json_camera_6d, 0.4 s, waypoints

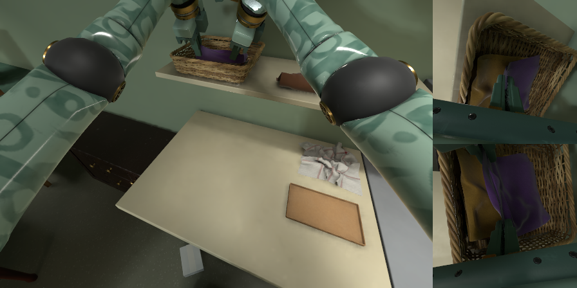R 54 -276 518, -19 21 96, 26 -93 25, 3. L -56 -298 538, 15 29 95, 27 -93 25, 3. Base. Head 6 46. Camera 1405, 0 -70 -72
{"right": {"position": [0.054, -0.276, 0.518], "rotation": [-0.947, -0.297, -0.124, 0.259, -0.932, 0.255], "gripper": 0.003}, "left": {"position": [-0.056, -0.298, 0.538], "rotation": [-0.953, -0.215, 0.216, 0.266, -0.932, 0.245], "gripper": 0.003}, "base": [0.000, 0.000, 0.000], "head": [0.101, 0.800]}

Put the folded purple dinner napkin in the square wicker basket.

{"right": {"position": [0.054, -0.276, 0.518], "rotation": [-0.948, -0.289, -0.136, 0.244, -0.930, 0.274], "gripper": 0.018}, "left": {"position": [-0.056, -0.296, 0.534], "rotation": [-0.960, -0.199, 0.196, 0.248, -0.931, 0.268], "gripper": 0.018}, "base": [0.000, 0.000, 0.001], "head": [0.101, 0.801]}
